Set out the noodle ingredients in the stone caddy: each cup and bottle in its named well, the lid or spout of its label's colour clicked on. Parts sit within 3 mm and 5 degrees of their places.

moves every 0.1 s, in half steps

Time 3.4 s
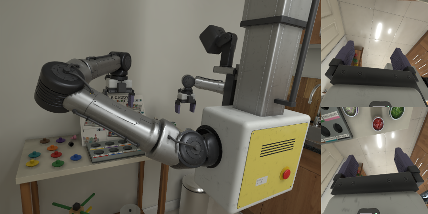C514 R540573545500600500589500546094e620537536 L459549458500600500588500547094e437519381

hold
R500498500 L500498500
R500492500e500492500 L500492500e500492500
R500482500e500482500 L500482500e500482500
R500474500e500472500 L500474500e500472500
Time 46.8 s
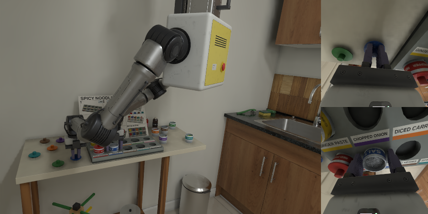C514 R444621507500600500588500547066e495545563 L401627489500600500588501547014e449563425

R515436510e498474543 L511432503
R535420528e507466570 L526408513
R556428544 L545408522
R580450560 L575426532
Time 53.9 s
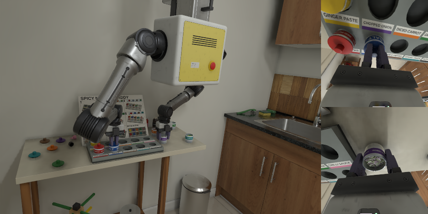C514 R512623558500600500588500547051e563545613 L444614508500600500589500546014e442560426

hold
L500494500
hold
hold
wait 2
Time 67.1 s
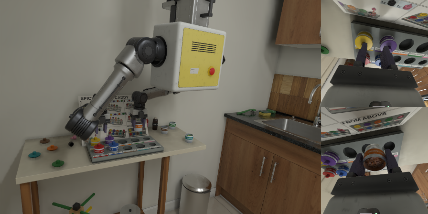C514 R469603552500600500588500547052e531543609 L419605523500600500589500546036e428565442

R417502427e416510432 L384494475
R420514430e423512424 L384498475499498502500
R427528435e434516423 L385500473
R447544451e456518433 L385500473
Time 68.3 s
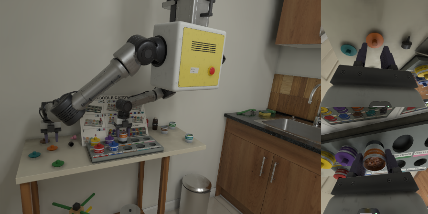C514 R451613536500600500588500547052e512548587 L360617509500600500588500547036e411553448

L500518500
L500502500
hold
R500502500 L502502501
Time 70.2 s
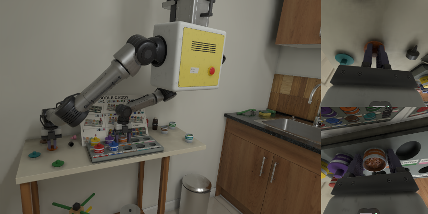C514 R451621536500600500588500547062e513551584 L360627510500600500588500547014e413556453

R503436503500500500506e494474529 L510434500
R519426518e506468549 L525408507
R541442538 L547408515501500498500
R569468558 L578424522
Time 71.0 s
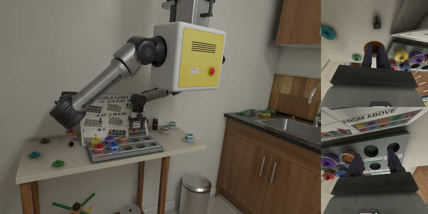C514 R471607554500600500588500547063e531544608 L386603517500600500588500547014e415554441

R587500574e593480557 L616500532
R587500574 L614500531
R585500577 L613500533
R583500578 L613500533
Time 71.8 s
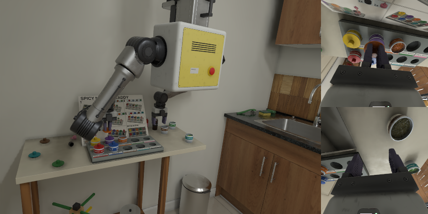C514 R505607587500600500588500547068e571532626 L432603530500600500588500547014e431569449

R563506587 L608510532
R542524565 L585526523
R522542533 L555538514
R505536509 L523530503
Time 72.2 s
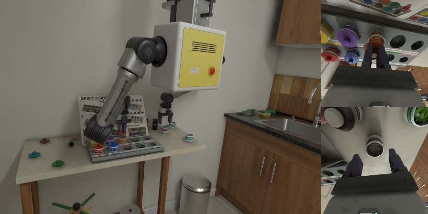C514 R514610601500600500588500547068e582528627 L449607536500600500588500547014e440575456

hold
hold
L499500502
hold
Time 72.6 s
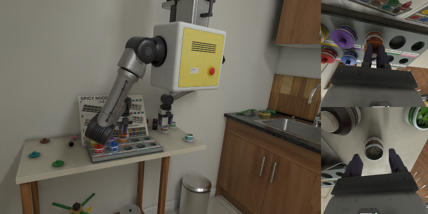C514 R515613601500600500588500547068e582529626 L451609536500600500588500547014e441576456

hold
R498516499 L499510502
R498532499 L497520503
R500542497 L497526500
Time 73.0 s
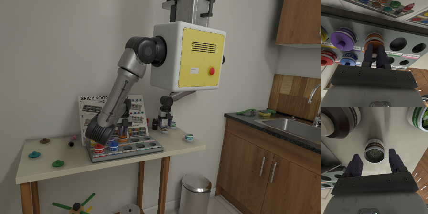C514 R514616601500600500588500547068e582531626 L451612536500600500588500547014e441576456

R501540498500500500481 L500526500
R501530498 L500526500
R500516500 L500524500
R502506501 L500526500
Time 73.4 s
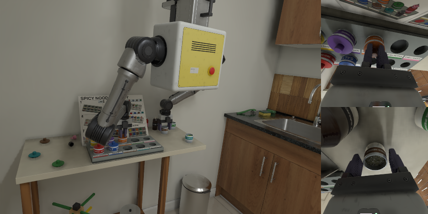C514 R514623600500600500588500547063e580534624 L451614536500600500588500547014e442576455

L501524498
L501512498
L500500500
L500494500
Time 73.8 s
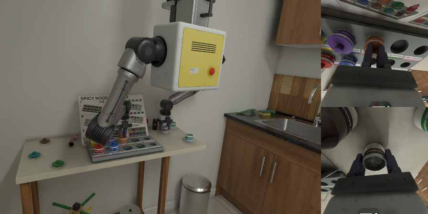C514 R515623601500600500588500547051e580534624 L451614536500600500588500547014e442576455

R500498500500500500496 L500488500
hold
hold
hold
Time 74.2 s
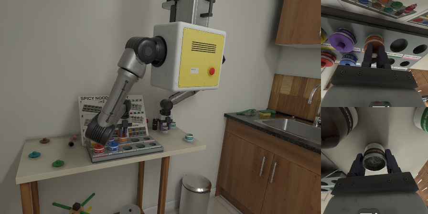C514 R514623601500600500588500547051e580534624 L451613536500600500588500547014e441576455

R498470496e500480510 L500504500
R492444488 L500510500500500500522
R472446462 L502510501
R453472428
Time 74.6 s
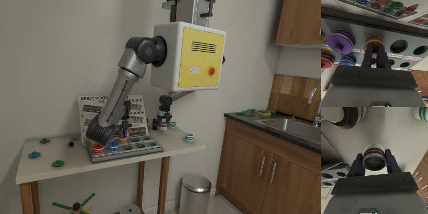C514 R512615598500600500588500547051e579531626 L451614536500600500588500547014e442576455

R439490407
R438496405e418540480
R439500407e413540473
R439500407e413540468 L497496500
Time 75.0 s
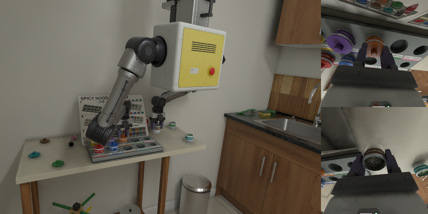C514 R499613576500600500588500547051e563539622 L451614536500600500588500547036e442576455

R441500405e414540460 L485474496
R438500405e414538453 L471452492
R436500407500500500500e414536448 L442448486502500501500
R438500405e416534442 L414464479503500503500
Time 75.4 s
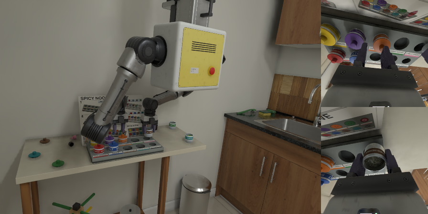C514 R486614557500600500588499547051e546547612 L443606534500600501588500547036e437574454

R441500405e418530439 L396482472504500501500
R441500405e421526433 L393492472504500501500
R439500407e422524428 L393500472503500503500
R439500407e425520424 L393500472505500504500
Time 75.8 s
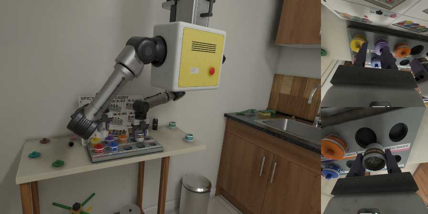C514 R474614537500600500588499547051e529552599 L421604528498600503588500547036e427566446

R439500407e429516419 L392500471
R441500408e433512417 L392500471504500501500
R448500421e444508426 L392500477506500502500
R460500439e458504440 L393500480505500504500
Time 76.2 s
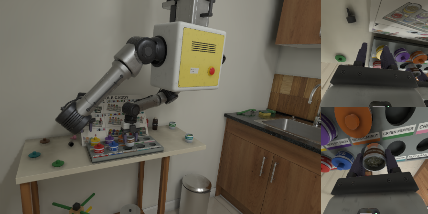C514 R463614519500600500588499547051e516555582 L398604523497600507588499547036e420558440

R479500465 L392500487505500504500
L390500493
L391500501503500503500
R500498503 L392500510505500504500
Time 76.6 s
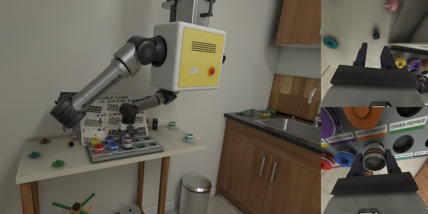C514 R461614517500600500588500547051e513555578 L376604521496599509589500546036e414553443

L391500517505500504500
L391500522503500503500
L395506531503500503500
L398514533505500504500
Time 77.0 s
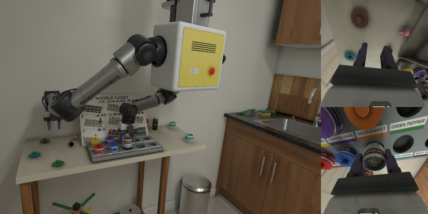C514 R461614516500600500588500547051e513555578 L353605526494599512589499547036e408551455

L407534532505500504500
L418554528505500504500
L447564521
L476562511
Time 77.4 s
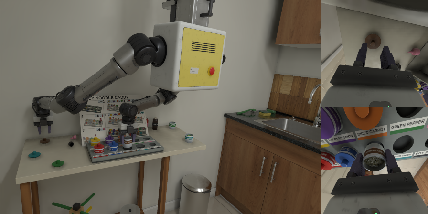C514 R461614517500600500588500547051e513555578 L339616530493599515589499547036e405549474

L493540502
L500518500
hold
hold
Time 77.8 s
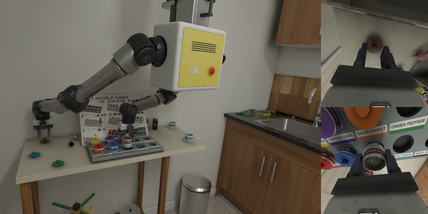C514 R461614516500600500588500547051e513555578 L338619530492599515589500547036e405549478

hold
hold
R501510498 L500510500
R503522500 L500522500502498501500
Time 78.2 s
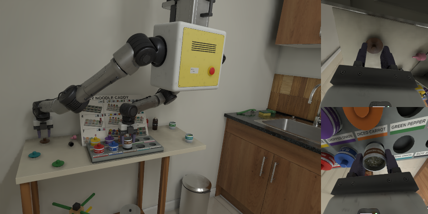C514 R461614516500600500588500547051e513555578 L338620530492599515589500547036e405549478

R504530498 L502530501
R503532500500502500500 L500528500500500500472
R500526500 L499520502
R499516502500500500511 L499512502
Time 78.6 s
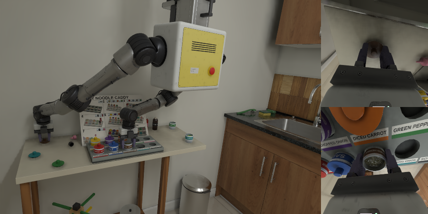C514 R461621516500600500589500546051e515558576 L338626531492599515588500547028e406549483

R500506500 L500504500
hold
hold
hold
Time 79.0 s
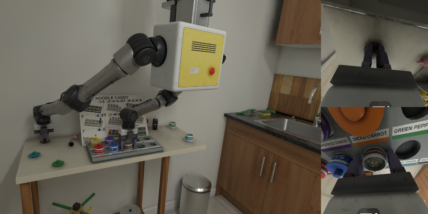C514 R461621516500600500589500547062e515558576 L339626531492599515588500547014e406549483

hold
R500500500
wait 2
R503468505500500500506 L503470500
R511436512e497478536 L508438499
R528420533e510472560 L522414495
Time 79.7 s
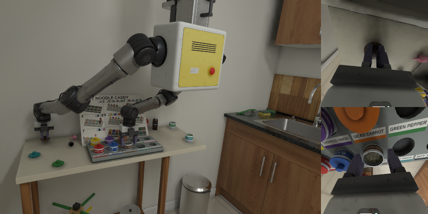C514 R462615517500600500589500546066e515556579 L339620531492599515588500547014e406550477

R547428554e529474575 L543410494
R566450574e551480586 L573424493501500498500
R574472583e567482586 L593446491
R579488587e580484583 L604470487
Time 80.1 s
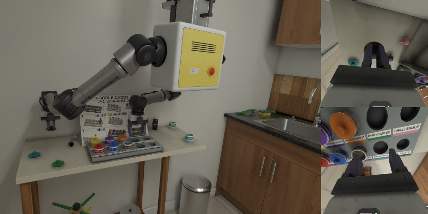C514 R474604531500600500589500547068e524552595 L352604529491598515588500547014e407551459

R580496588e586482578 L608486488
R579502587e590478573 L611498487
R579502587e594472569 L614500487
R579500587e599468562 L614502487
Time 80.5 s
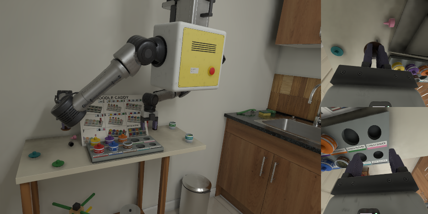C514 R490604549500600500588500547068e542547611 L374602527491598516588500547014e414554446

R577500589e604466556 L612502486
R574500589e605460549 L611502487
R572502592e604456543 L611502487
R567500596e602450537 L611502487
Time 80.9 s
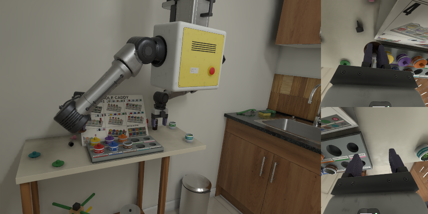C514 R503604565500600500588500547068e564539622 L394602524492598516588500547014e420557438

R561500599e598450528 L611502487
R554500601e593448522 L611500487
R551502606e585448515 L611502487
R547500608500500500500e576448511 L611500487
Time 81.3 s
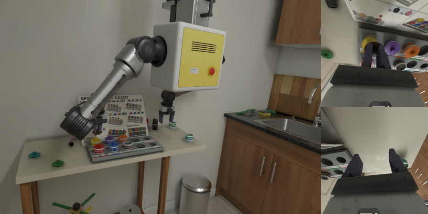C514 R517604588500600500588500547068e583528627 L420603522492598516588500547014e429561433

R542500609e565452506 L611500487
R538500608e557458503 L609500486
R538502608e548462501 L610502489
R537512607 L610506489
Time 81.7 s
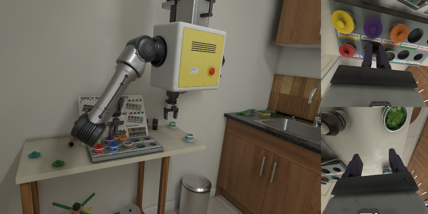C514 R525604611500600500588500547068e595519628 L443603519492598516588500547014e439567431

R534528600 L604510489
R523544573 L578526489
R514554543 L550538492
R505538517 L522530495
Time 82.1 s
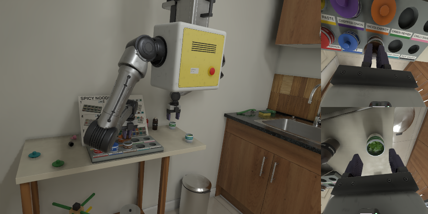C514 R530612627500600500588500547068e598519627 L460608517492598515588500547014e449571430

R500516503
hold
L499500502
R500502500
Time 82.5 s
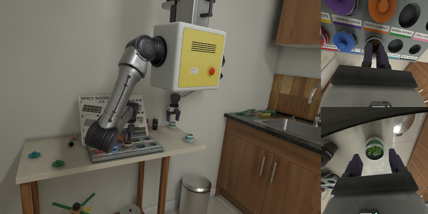C514 R530614627500600500588500547068e597520627 L461609517492598516588500547014e450571430

R500514500 L500508503
R499530502502500501500 L499516504
R499540502 L497522503
R500538500500500500480 L499524502
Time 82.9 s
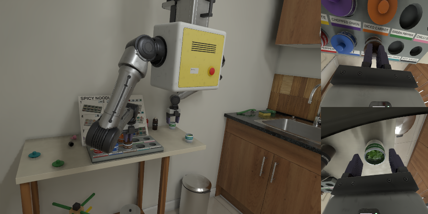C514 R530619628500600500588500547068e595523626 L461612518492598515588500547014e451571430

R500528500e487510500 L500526500
R500516500e492502501 L500524500
L500524500
L500522500
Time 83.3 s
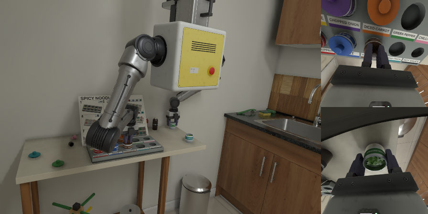C514 R530623628500600500588500547051e593525626 L461613518492598516588500547014e451571430

R502500501 L500510500
L500500500
R502500501500500500496 L500492500
L500486500
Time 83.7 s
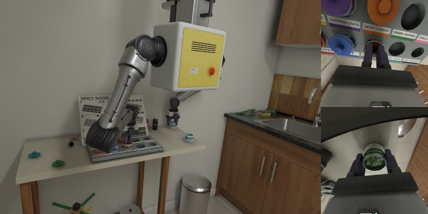C514 R530623628500600500588500547051e593525626 L461613518492598515588500547014e451571430

hold
hold
hold
hold
hold
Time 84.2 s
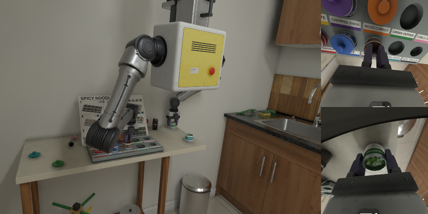C514 R530623628500600500588500547051e593525626 L461612518492598516588500547014e451571430

R496472486 L500506500
R488448467 L500512500500500500522
R478446435 L502510501
R471468409
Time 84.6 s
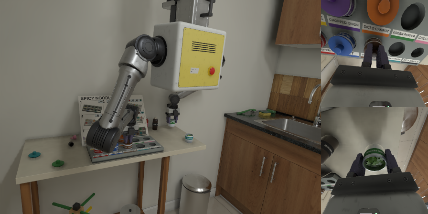C514 R527614619500600500588500547051e595522626 L461613518492598515588500547014e451571430

R463486390e472522500
R462494389e457530499 L498500499
R460498390e450538495
R458500391e444544490 L498496499
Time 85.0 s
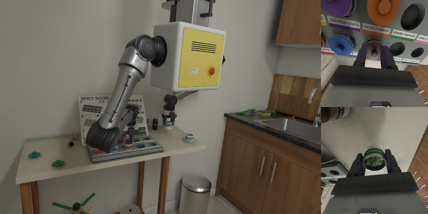C514 R520613596500600500588500547051e588528626 L461613518492598515588500547036e451571430

R451502393e433550487 L488472493
R444500398e424550482 L470448483497500500500
R435500403e414550479 L441448465496500499500
R425498408e406548473 L415464449496500499500
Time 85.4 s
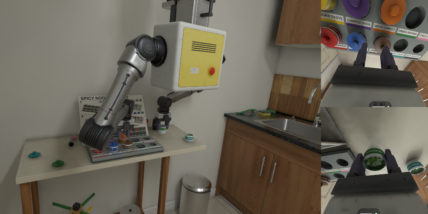C514 R508613575500600500588500547051e572538622 L453605513492599514588500547036e446568427

R417500415e398544466 L400484439494500498500
R411498422e397536462 L397494437494500498500
R406500431e398532458 L397500439495500496500
R404500434499500502500e400526452 L399500441495500496500
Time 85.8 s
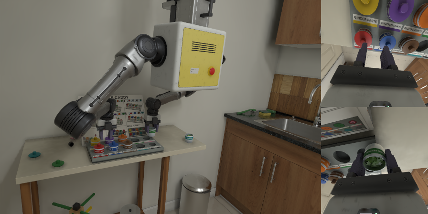C514 R490613559500600500589500547051e551547614 L432603500495599510588500547036e432552415

R402500433e402522446 L397500439494500498500
R404498437e406516444 L397500439494500498500
R418498446e419512447 L398500438494500498500
R434498457 L398500438494500498500
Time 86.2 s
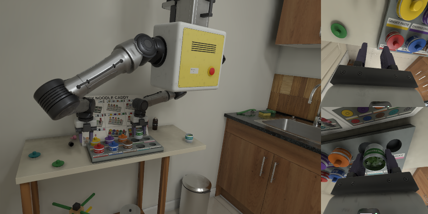C514 R471613547500600500588500547051e532550603 L411603487497600506588500547036e422533408

R465498477 L402506440494500498500
R488500493 L403516442494500498500
L411538448494500498500
R502500501 L423558452494500498500
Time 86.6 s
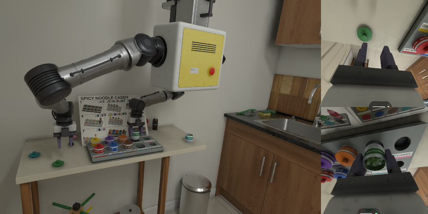C514 R468613545499600500588501547051e528551599 L391609475499600502588500547036e416522407

L448570468
L474568484496500499500
L495544496
L500518500
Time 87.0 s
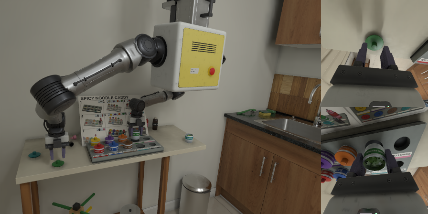C514 R469613545499600500588501547051e528551599 L386619472500600500588500547036e418531410

hold
hold
R500512500501500498500 L502510501501500498500
R499524502 L503522500
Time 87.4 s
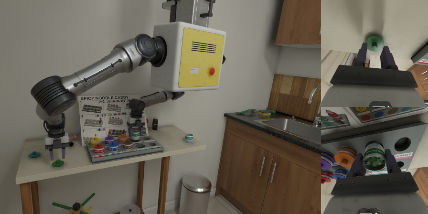C514 R468614545500600500588500547051e528551599 L386620472500600500588500547036e418531410

R498532499 L501530498
R500532500 L501530498500500500472
R500526500 L502524501
R499516502500500500511 L500512500
